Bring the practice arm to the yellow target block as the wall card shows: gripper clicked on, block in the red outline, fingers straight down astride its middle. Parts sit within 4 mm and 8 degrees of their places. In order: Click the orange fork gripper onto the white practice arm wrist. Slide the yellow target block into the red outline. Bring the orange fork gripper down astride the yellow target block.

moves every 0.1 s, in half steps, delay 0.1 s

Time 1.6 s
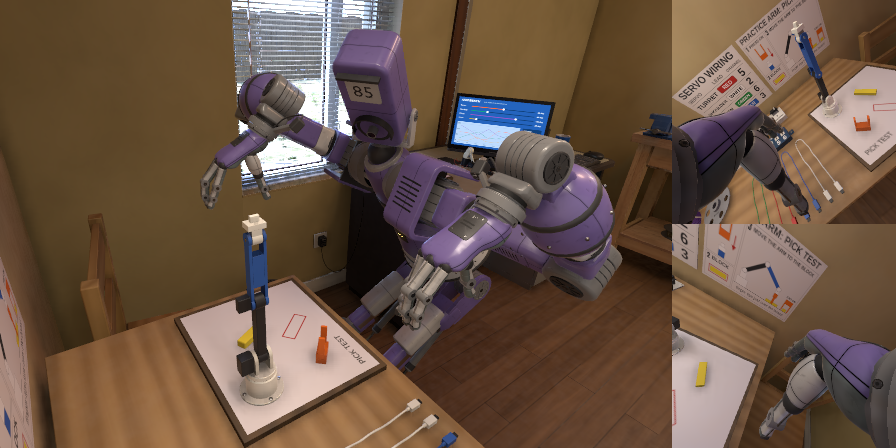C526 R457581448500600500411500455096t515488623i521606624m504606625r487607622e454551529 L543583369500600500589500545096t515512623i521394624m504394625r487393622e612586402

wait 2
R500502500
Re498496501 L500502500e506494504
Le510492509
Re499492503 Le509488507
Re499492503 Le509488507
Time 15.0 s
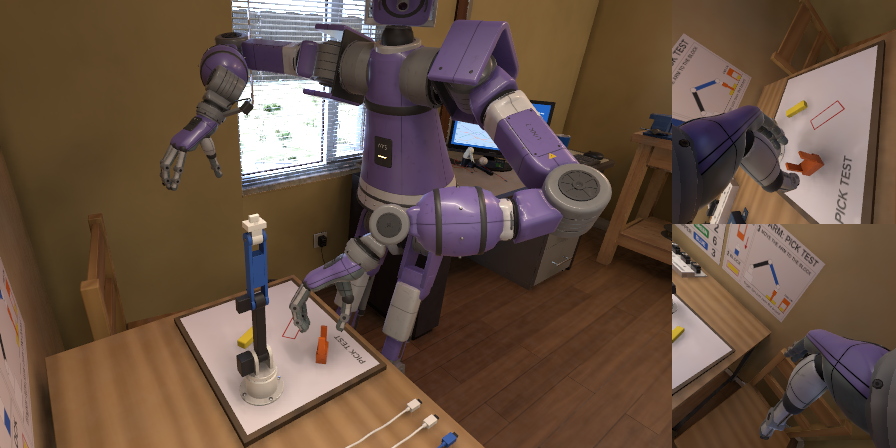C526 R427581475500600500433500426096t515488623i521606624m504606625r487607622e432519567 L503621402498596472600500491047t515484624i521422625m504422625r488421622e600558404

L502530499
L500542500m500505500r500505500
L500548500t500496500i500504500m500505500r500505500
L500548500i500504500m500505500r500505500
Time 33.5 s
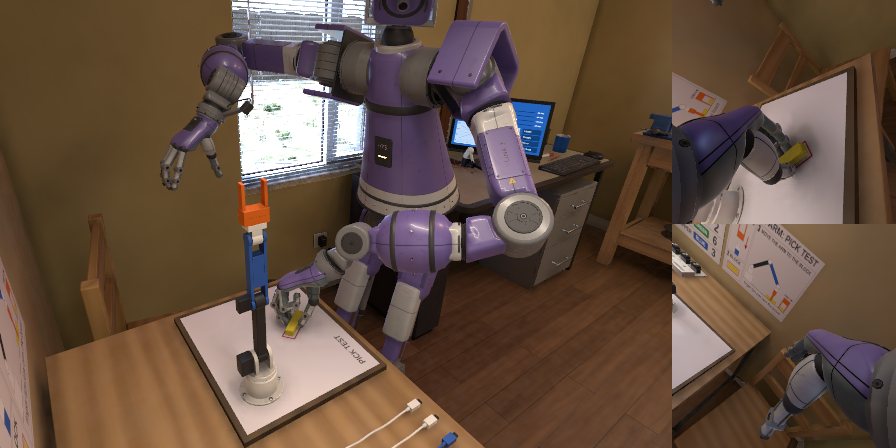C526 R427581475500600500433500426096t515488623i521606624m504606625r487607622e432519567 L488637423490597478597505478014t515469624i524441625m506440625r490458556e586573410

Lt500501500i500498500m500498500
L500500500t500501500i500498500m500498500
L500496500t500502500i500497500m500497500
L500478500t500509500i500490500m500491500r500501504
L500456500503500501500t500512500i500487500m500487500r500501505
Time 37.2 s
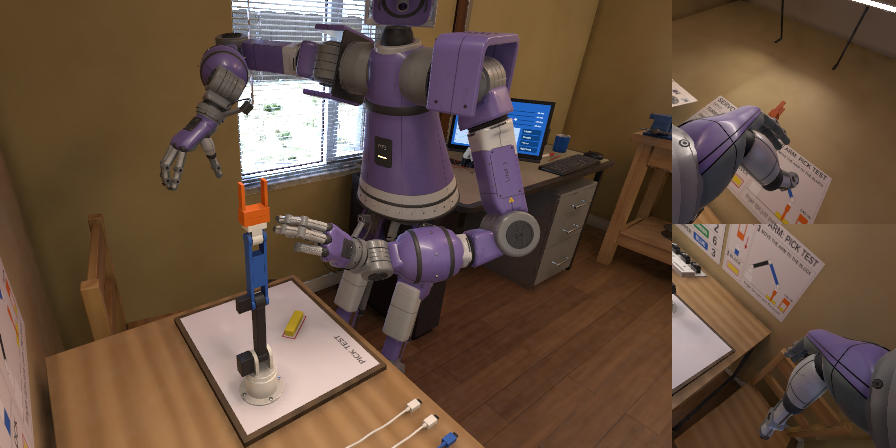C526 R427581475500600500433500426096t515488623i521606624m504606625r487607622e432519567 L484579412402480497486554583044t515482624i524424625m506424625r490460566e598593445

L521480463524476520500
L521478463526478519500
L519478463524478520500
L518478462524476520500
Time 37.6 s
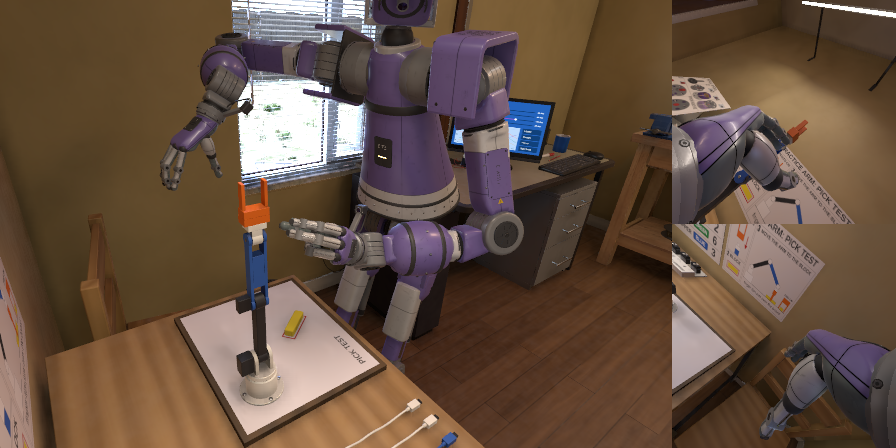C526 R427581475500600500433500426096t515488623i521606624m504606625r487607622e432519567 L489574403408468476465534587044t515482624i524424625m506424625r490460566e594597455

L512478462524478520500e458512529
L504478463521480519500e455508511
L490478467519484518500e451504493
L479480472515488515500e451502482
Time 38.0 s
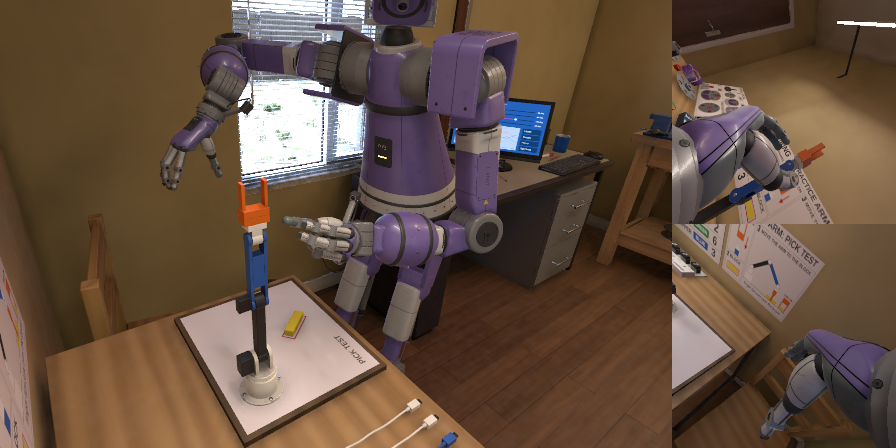C526 R427581475500600500433500426096t515488623i521606624m504606625r487607622e432519567 L492569394419461456448513584044t515482624i524424625m506424625r490460566e585599460

L476484480510492513500e456500480
L481488486506496508500e469500483
L488492492e482500488
Le494500496
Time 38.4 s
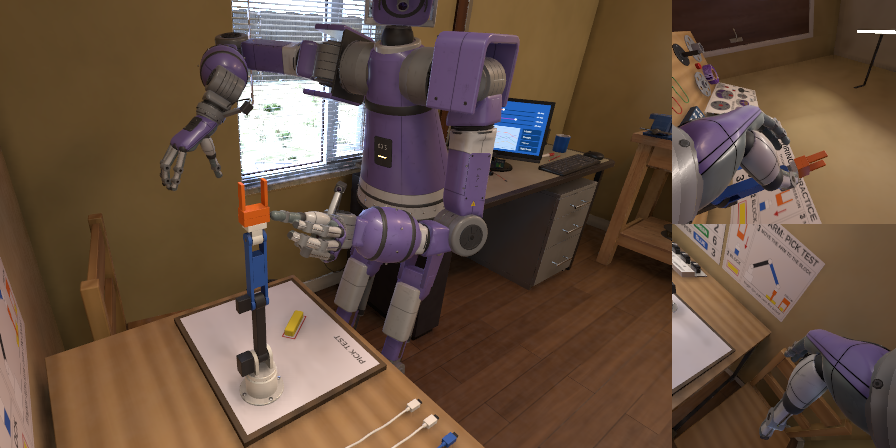C526 R427581475500600500433500426096t515488623i521606624m504606625r487607622e432519567 L488565389426458448442501581044t515482624i524424625m506424625r490460566e576599456

hold
hold
hold
hold
hold
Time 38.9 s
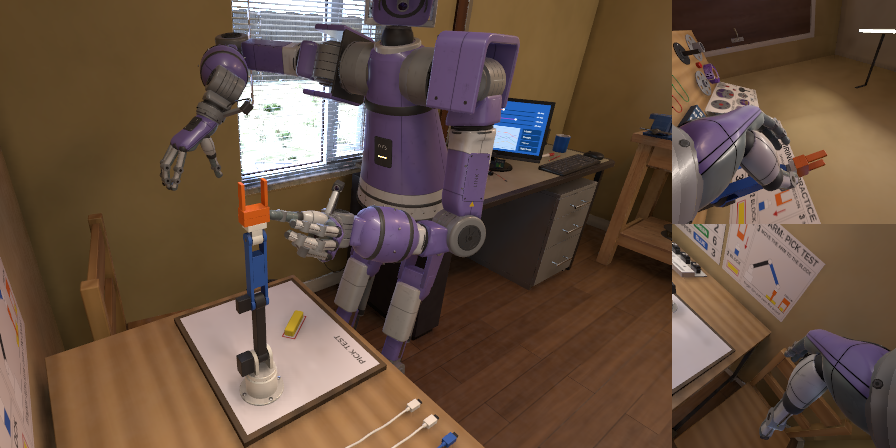C526 R427581475500600500433500426096t515488623i521606624m504606625r487607622e432519567 L488565389426458447442501581044t515482624i524424625m506424625r490460566e575599456

L490494491500498500500t500495500i500505500m500505500e491496480
L477486482e481492460
L470482476t500495500i500505500m500505500e474490455
L470484476502500499500t500496500i500506500m500505500e470490467
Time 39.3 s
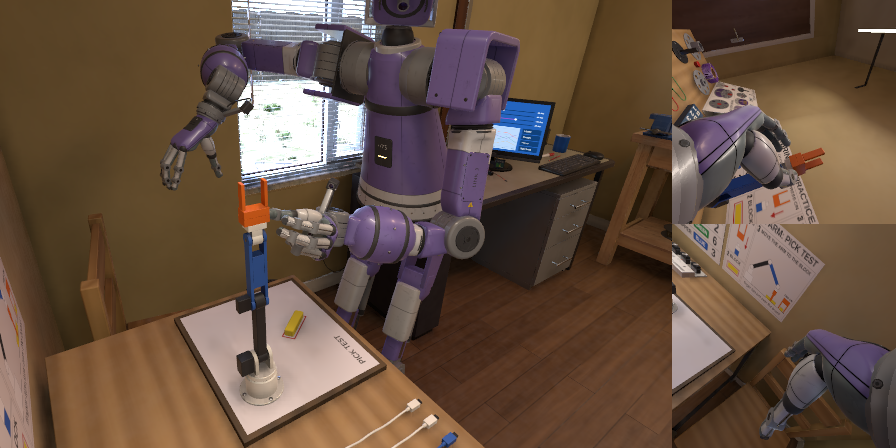C526 R427581475500600500433500426096t515488623i521606624m504606625r487607622e432519567 L485563386427458447441501581035t515478624i524428625m506428625r490460566e573598452

L477484482t500496500i500505500m500505500e474492481
L483488490t500496500i500506500m500505500
L491496495t500496500i500506500m500505500
Lt500496500i500506500m500505500
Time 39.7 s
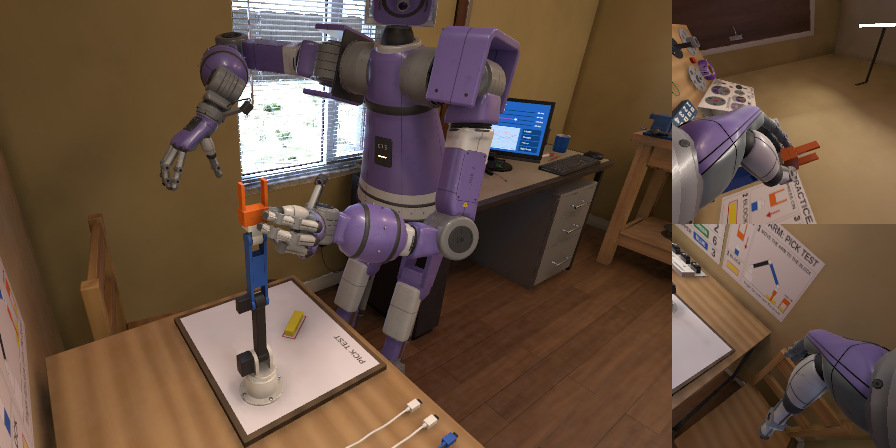C526 R427581475500600500433500426096t515488623i521606624m504606625r487607622e432519567 L480560383427458447441500581024t515474624i524435626m506434625r490460566e568597447

Lt500495500i500506500m500505500
L500500500t500495500i499500500m500505500
Lt500499500i499502500m500501500
Lt501491497i499507498m500504498r500500499
Lt502483494i498511496m499508496r500500497
Lt502477492i498513495m499511495
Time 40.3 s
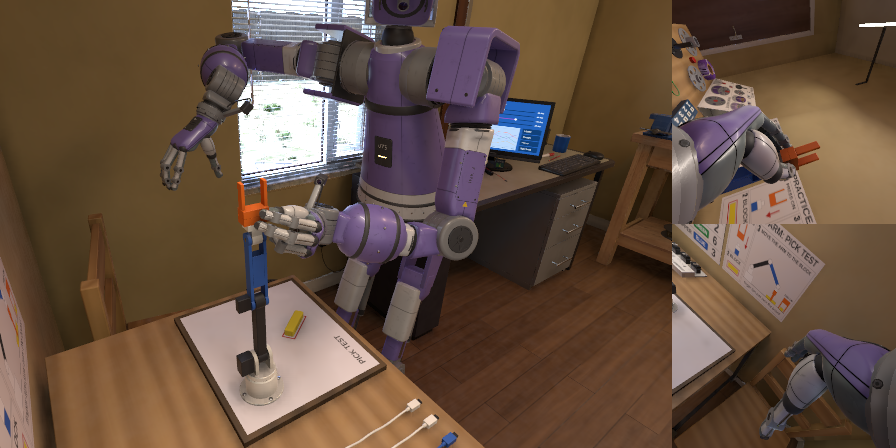C526 R427581475500600500433500426096t515488623i521606624m504606625r487607622e432519567 L480560383427458447441500581017t515470625i524439626m506438626r490460566e568597447

L496500506494500496500r500500497
L492502512487500490500r500500497
L486502519478500485500
L482502525474500481500r500500497
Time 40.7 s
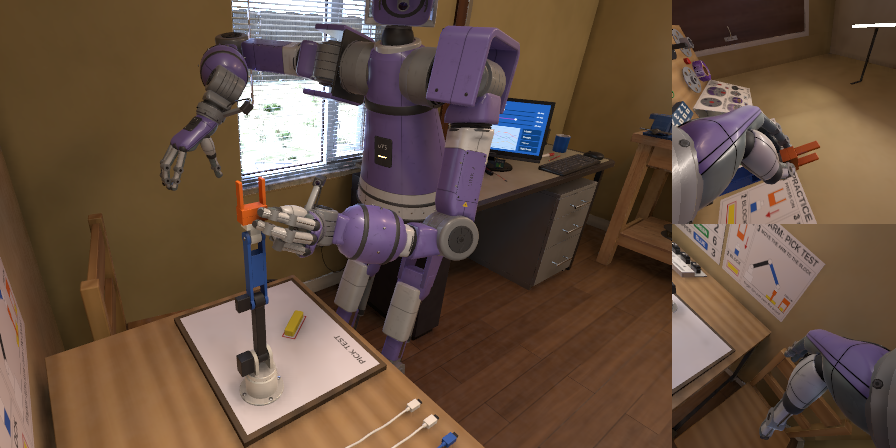C526 R427581475500600500433500426096t515488623i521606624m504606625r487607622e432519567 L479560384425458448441506581015t515469624i524440625m506440625r490460562e568596446

L480504528472502480500
L481506528469504479500r500499497
L484506529466506478500
L484508529466508478500
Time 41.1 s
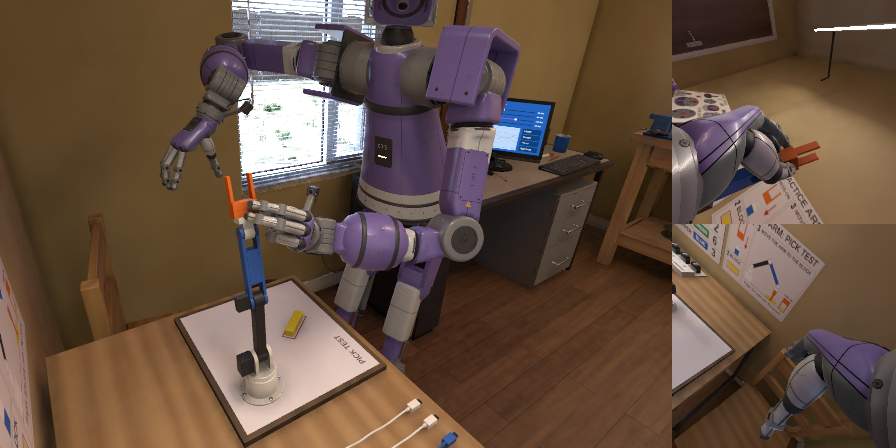C526 R427581475500600500433500426096t515488623i521606624m504606625r487607622e432519567 L475561390419460458445531577015t515469624i524440625m506440625r490460558e570595443

L487508530470510480500r500499499
L487510532468512481500
L490512528468512481500e523484462
L492512527467512479500r500499499e524480459
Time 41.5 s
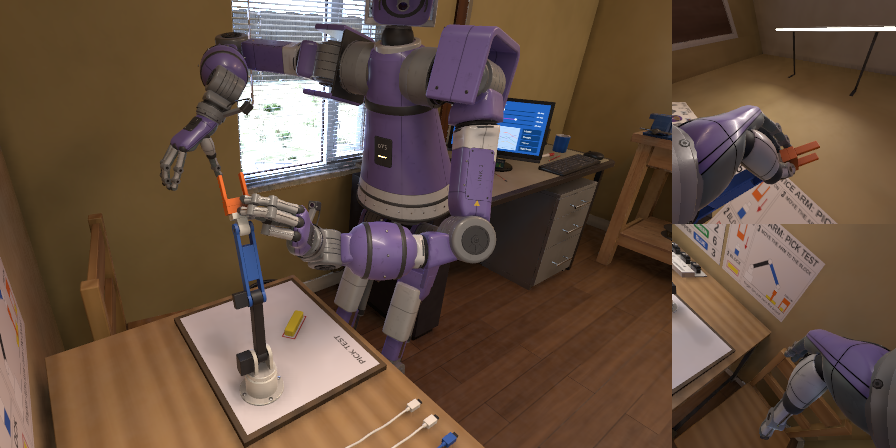C526 R427581475500600500433500426096t515488623i521606624m504606625r487607622e432519567 L471563397411465473456556570015t515469624i524440625m506440625r490458557e574593437

L495514528468512481500e522480464
L497514528467512484500e520480465
L497518529465512485500
L499518529465514485500
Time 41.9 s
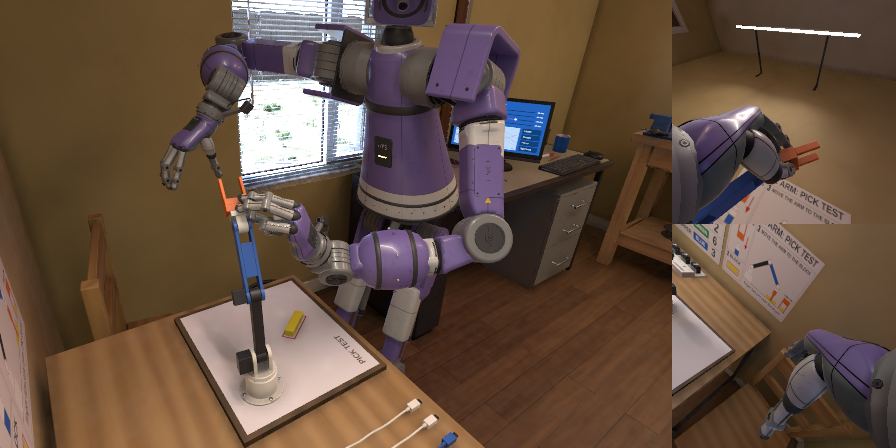C526 R427581475500600500433500426096t515488623i521606624m504606625r487607622e432519567 L470566403405473488471577557015t515469624i524440625m506440625r490457556e579589429

L502518525468514486500
L504518524468514486500
L505520526466514486500
L507520525464516487500
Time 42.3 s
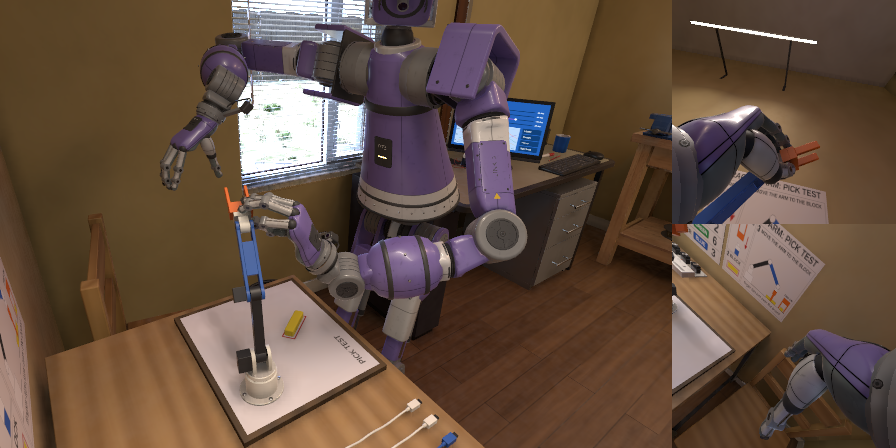C526 R427581475500600500433500426096t515488623i521606624m504606625r487607622e432519567 L470571411402484505486593535015t515469624i524440625m506440625r490457556e583583421

L510522524465516489500
L512522523466516491500
L511524521466514491500
L512524519464514492500
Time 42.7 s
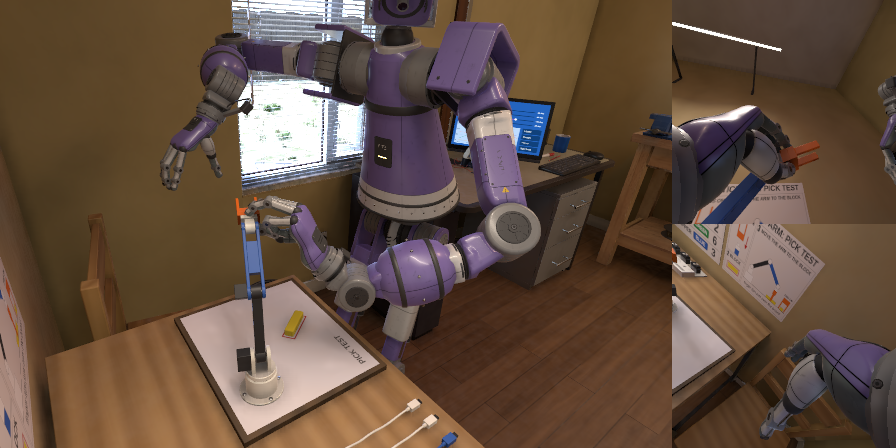C526 R427581475500600500433500426096t515488623i521606624m504606625r487607622e432519567 L472576416402493518495599514015t515469624i524440625m506440625r490457556e584579416

L515524520465516494500
L516524517465516494500
L517524514463516494500
L519526514463516496500
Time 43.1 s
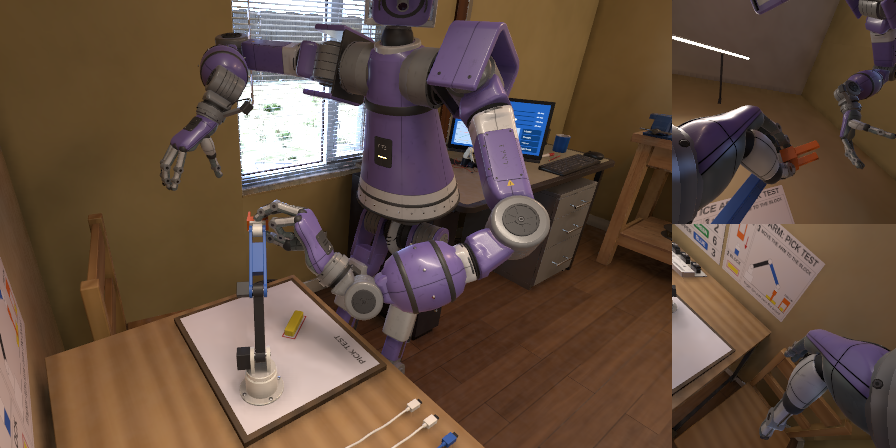C526 R427581475500600500433500426096t515488623i521606624m504606625r487607622e432519567 L475582420404504529501599488015t515469624i524440625m506440625r490457556e585574411

L518526512466514497500t501478492
L518526512464514498500
L519526509462514499500
L519528509462514499500
